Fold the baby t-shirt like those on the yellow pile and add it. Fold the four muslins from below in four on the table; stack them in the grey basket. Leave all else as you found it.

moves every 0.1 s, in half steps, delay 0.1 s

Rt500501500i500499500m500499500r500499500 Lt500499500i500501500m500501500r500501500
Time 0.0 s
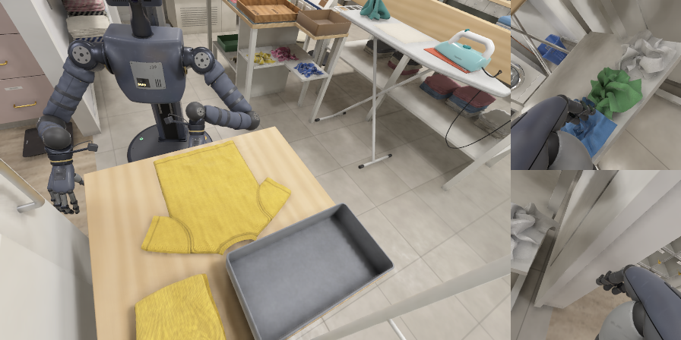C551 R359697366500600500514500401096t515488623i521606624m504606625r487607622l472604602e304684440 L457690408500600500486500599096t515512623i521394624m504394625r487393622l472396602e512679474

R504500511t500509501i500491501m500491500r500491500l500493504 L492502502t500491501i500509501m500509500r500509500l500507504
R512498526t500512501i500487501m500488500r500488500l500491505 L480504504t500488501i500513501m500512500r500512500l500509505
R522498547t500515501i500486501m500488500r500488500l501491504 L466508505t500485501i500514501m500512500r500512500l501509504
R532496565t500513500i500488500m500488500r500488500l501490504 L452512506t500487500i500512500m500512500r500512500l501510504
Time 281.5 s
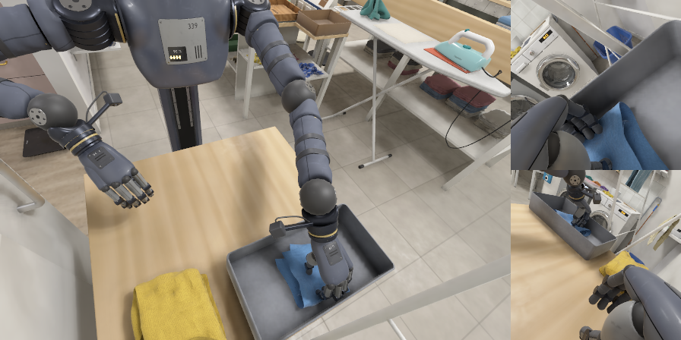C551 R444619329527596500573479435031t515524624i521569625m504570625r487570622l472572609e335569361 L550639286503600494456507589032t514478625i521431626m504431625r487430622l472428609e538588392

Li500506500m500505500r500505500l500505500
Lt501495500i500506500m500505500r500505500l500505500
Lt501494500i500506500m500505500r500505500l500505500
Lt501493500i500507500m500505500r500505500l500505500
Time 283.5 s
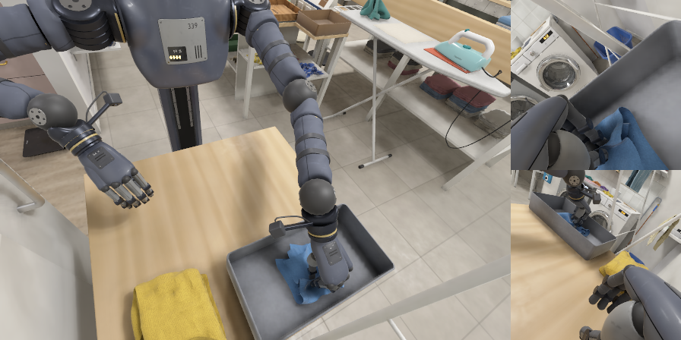C551 R444619329527596500573479435031t515524624i521569625m504570625r487570622l472572609e335569361 L550639286503600494456507589000t514466624i521452625m502452625r487453621l473451609e539588392

L501510504
L501510504
Lm501513493
hold
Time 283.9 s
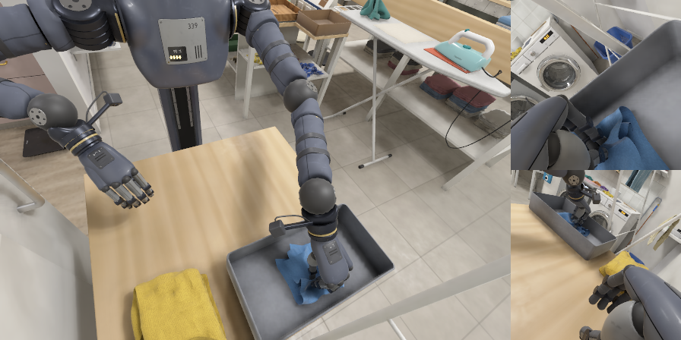C551 R444619329527596500573479435031t515524624i521569625m504570625r487570622l472572609e335569361 L550639287504600493456507589000t515464624i521450626m504451625r487453621l473451609e539588392

L499510504
hold
hold
hold
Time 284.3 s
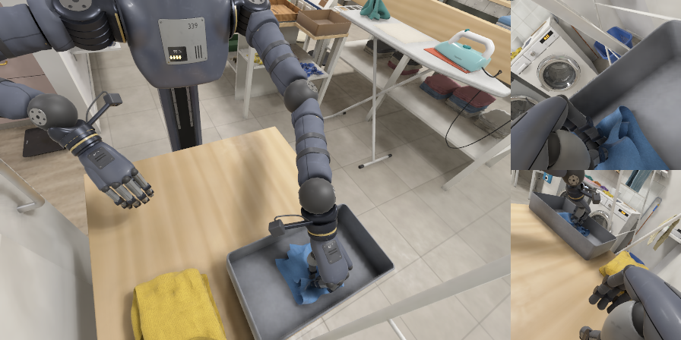C551 R444619329527596500573479435031t515524624i521569625m504570625r487570622l472572609e335569361 L550639287504600493456507589000t515464624i521450626m504451625r487453621l473451609e540588392

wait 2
L499496506500498500500
L498478509498498500500
L496452511496500499500
L495432513
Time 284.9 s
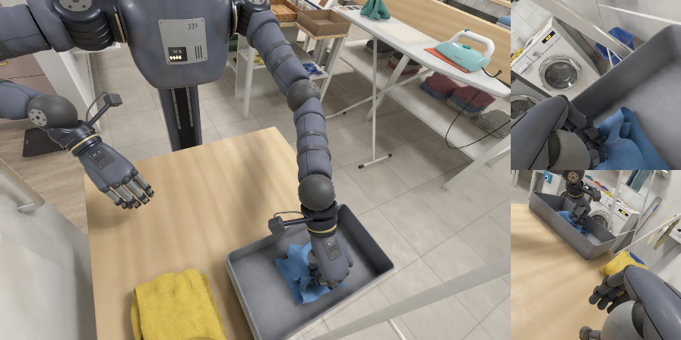C551 R444619328527596500573479435031t515524624i521569625m504570625r487570622l472572609e335569361 L549636288504600493455508589000t515464624i521450625m504451626r487453621l473451609e542588394

L495424515498500498500
L493424514
L491424516e524468507
L491424518
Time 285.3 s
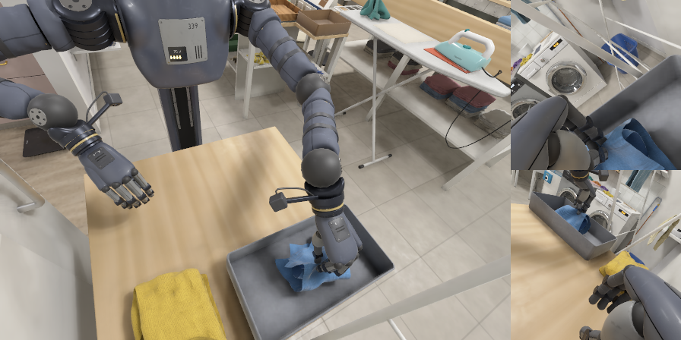C551 R444619328527596500573479435031t515524624i521569625m504570625r487570622l472572609e335569361 L548620291505599491455511589000t515464624i521450625m504451626r487453621l473451609e548585396

L492426520
L490430520
L487434525500504502500
L486436529501508504500
